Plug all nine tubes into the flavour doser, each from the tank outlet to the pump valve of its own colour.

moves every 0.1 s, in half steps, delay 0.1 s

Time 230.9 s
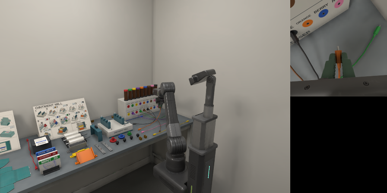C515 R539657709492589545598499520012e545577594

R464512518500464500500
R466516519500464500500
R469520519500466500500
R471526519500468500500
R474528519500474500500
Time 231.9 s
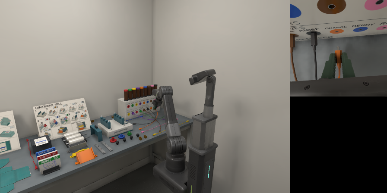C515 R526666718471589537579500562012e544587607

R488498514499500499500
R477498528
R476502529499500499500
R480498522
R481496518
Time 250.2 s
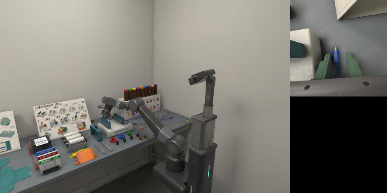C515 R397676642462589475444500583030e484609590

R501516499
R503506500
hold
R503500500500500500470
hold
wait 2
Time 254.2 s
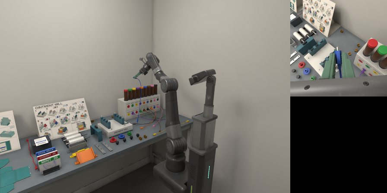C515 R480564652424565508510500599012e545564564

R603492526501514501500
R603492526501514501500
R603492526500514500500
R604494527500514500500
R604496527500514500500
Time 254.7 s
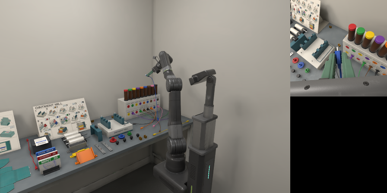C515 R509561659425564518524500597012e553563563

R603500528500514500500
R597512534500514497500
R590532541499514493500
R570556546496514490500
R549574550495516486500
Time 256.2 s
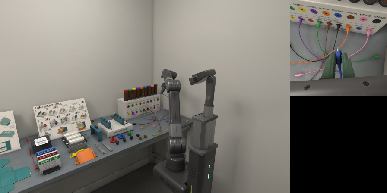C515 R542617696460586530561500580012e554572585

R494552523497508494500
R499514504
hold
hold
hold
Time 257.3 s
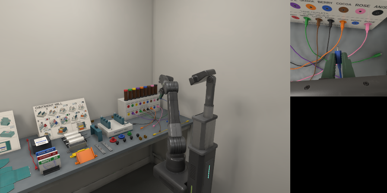C515 R540629702466589530566500575012e552575591

R500498497
R498520510500504500500
R492558530500508500500
R489586547501512501500
R489592552501514501500
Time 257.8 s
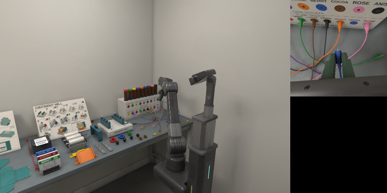C515 R539638706467589531569500573012e551577594

R491586554501516499500
R491582556501514499500
R492574552500512500500
R494566548501510501500
R495544535503506500500
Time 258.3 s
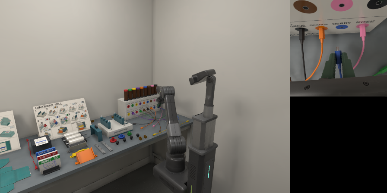C515 R537661722471589535577500563012e548588609

R497518514
hold
hold
hold
hold
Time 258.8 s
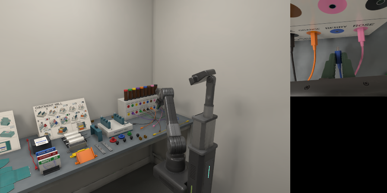C515 R536666726472589536578500562012e547593613

R490498513
R480496528499502501500
R477498528
R480498522500500500500
R480496520
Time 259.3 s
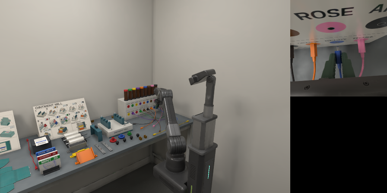C515 R532666731472589535579501561012e546597617

R480498520
R478496524
R477498528
R477500528
R481500524
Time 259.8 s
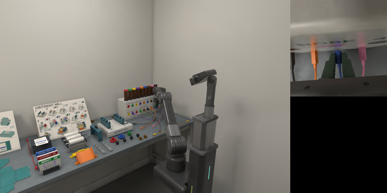C515 R530665733473591532579501562012e544604622

R493498510508502503500
R503498497507502502500
R503498494504500501500
hold
hold
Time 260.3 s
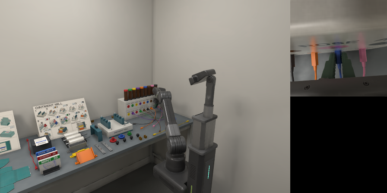C515 R530666734473590534579500562012e544602621

hold
hold
hold
hold
hold
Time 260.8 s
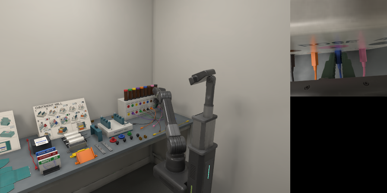C515 R530666734473590535579500562012e544602621

hold
R501498496500500500512
hold
hold
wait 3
R504488493
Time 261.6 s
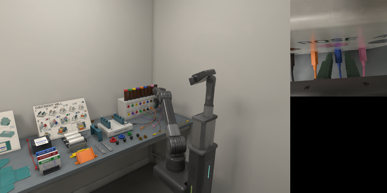C515 R530666734473590535579500562024e544601621

R510468485
R517456472500494500500
R523460455500478500500
R526472444500468500500
R528480440500464500500
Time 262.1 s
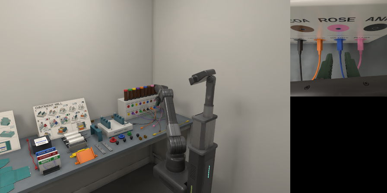C515 R535658726469590532572500570024e547596616

R526488435500464500500
R526492432500464500500
R525494431500464500500
R526498432500464500500
R526500432500464500500
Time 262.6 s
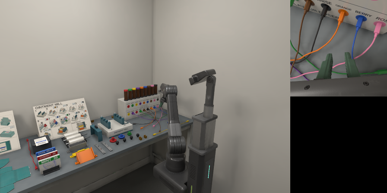C515 R542656709460589520544500590024e554586607

R526500432499464499500
R526502432499464499500
R525504431499464501500
R526504432499464501500
R526506432500464500500
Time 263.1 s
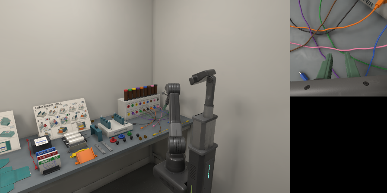C515 R549657690455589504510500599024e558580599

R526512432500464500500
R526514432500464500500
R526518435499464499500
R526522435499464499500
R526528438500466500500
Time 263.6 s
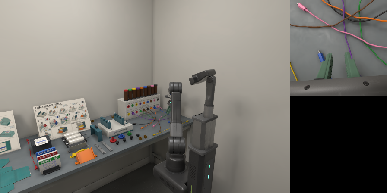C515 R557661672457589489476500597024e561577594

R525534442500468500500
R518530455500476500500
R509514477500488500500
hold
R499498499
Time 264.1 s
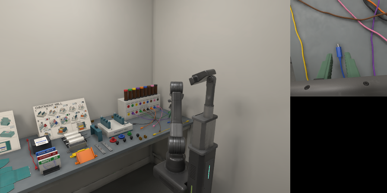C515 R562668662459589480456500590024e562575592

hold
hold
R492522494500494500500
R485544493500486500500
R486546494
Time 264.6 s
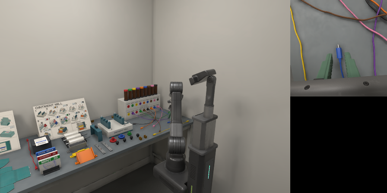C515 R560671661460589479453500588024e562576593

R490534493500496500500
R494522494
R497516497
R500508497
R500502497
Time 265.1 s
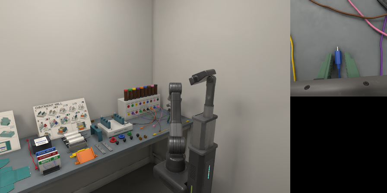C515 R559679661461589477450500586024e561578597

R500500497
R500500497500500500476
hold
hold
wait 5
R490470507500512500500
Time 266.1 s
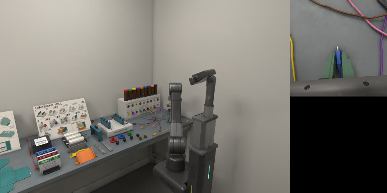C515 R559679661461589477450500586012e561578597

R481440518500522500500
R480428520500530500500
R480432520500534500500
R478434521500536500500
R477436522500536500500
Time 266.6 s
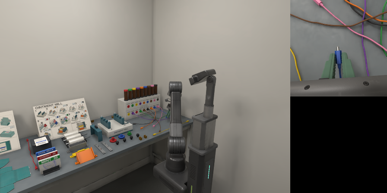C515 R555666665457589486469500595012e560575591

R474438525501536501500
R473440529501534501500
R470444532500534500500
R467450535500536500500
R463456539500536500500
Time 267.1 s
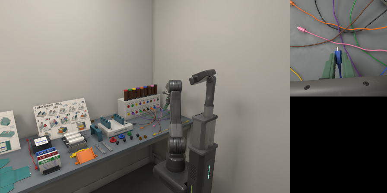C515 R548649673455589501503501600012e558571584

R460462542500536500500
R455470546501536501500
R454478547501536501500
R453486549500536500500
R454490550501536499500
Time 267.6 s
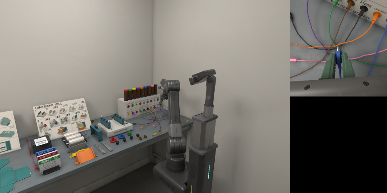C515 R536640686458589516537501593012e553571585

R454496550503536500500
R455502549501536501500
R457508550500534500500
R458512552501534499500
R461520549503532500500
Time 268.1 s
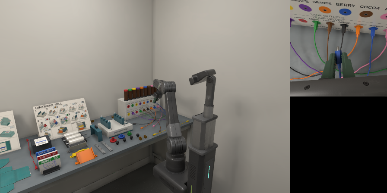C515 R522640703467589530569501573012e544577593

R465524542501524501500
R480514525500512500500
R496504507500504500500
R501498496
hold
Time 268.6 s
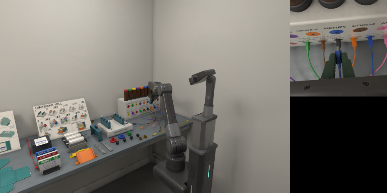C515 R516645711472589535579501561012e541580598

hold
R487498513501500499500
R476496527
R476498527
R481498521
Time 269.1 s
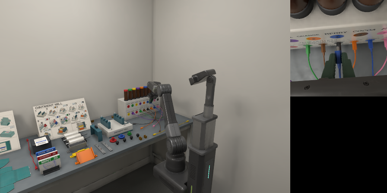C515 R514644713472589536579500561012e539583600

R483496520
R481498521
R478498524
R477498528
R480498522
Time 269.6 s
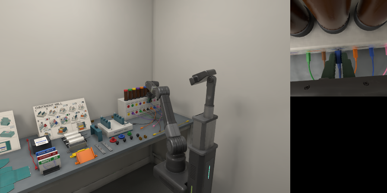C515 R510644718474591533579500561012e536589607

R483498520
R491498508
R501496496506500503500
R503496494
hold
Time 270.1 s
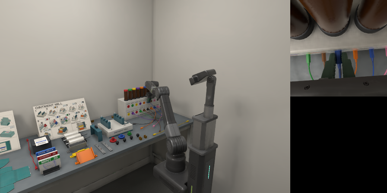C515 R510644718473590534579500561012e536588606

hold
R499496496500500500512
hold
hold
hold
hold
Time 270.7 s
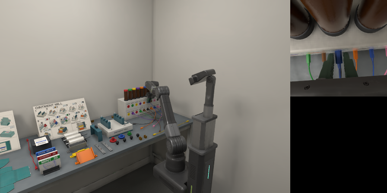C515 R510644718473590535579500561024e536587605

hold
R501496496
R509478489
R514460478501496499500
R519460465501484499500
R518470455500470500500
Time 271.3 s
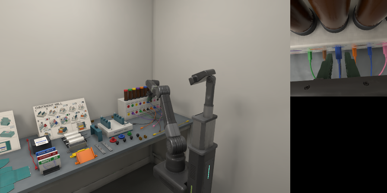C515 R512640716473590535578500562024e538585603

R516482448499464501500
R514492442500464500500
R512496441500464500500
R511500439500464500500
R511504439500464500500
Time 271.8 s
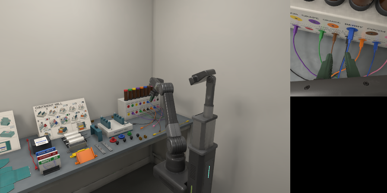C515 R516636702463590525555499584024e543578594

R511504439500464500500
R508506439499464501500
R508506439499464501500
R509506438500464500500
R509506438500464500500
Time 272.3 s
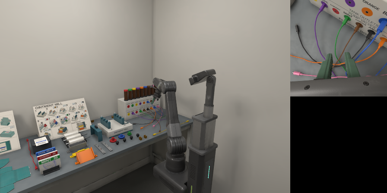C515 R519638684456589509519500598024e548572585

R511508439500466500500
R509508441500466500500
R509508438499464499500
R511508439499464499500
R511508439500464500500
